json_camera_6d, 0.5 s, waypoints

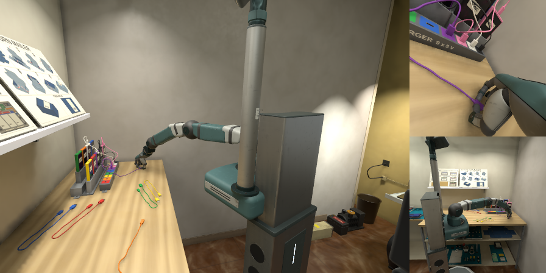R -431 223 1357, -2 96 26, -82 -17 55, 1, tips 18 36 106, 20 58 107, 6 45 63. Base. Camera 501, 3 -98 -20
{"arm": {"position": [-0.431, 0.223, 1.357], "rotation": [-0.578, 0.202, -0.791, -0.816, -0.168, 0.554], "gripper": 0.001, "thumb": [0.018, 0.036, 0.106], "index": [0.020, 0.058, 0.107], "middle": [0.006, 0.045, 0.063]}, "base": [0.000, 0.000, 0.000]}

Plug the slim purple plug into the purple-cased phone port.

{"arm": {"position": [-0.433, 0.188, 1.346], "rotation": [-0.593, 0.184, -0.784, -0.804, -0.189, 0.564], "gripper": 0.000, "thumb": [0.020, 0.049, 0.099], "index": [0.021, 0.046, 0.100], "middle": [0.006, 0.045, 0.063]}, "base": [0.000, 0.000, 0.000]}
